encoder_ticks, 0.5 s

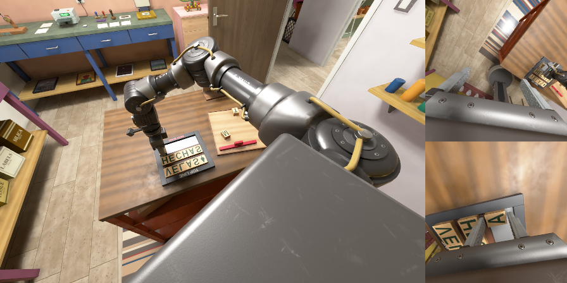R joints 90 16 -114 81 -67 4 -94, 554 -159 902, 0 0 -100, 94 -35 0, 49. L joints 137 6 -143 62 -79 61 128, 584 238 1314, 1 0 -100, 0 -100 0, 110. Torso joints 799. Base. Head -43 53. Camera 88 -50 1491, 45 -41 -79, -68 -73 -1
3068,2229,755,2969,1289,2093,980,49,3609,2120,422,2752,1145,2747,3507,110,799,0,0,2048,1559,2647

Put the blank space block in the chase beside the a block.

3103,2315,792,3069,1243,2081,1123,49,3608,2118,421,2750,1145,2748,3507,110,799,0,0,2048,1559,2647
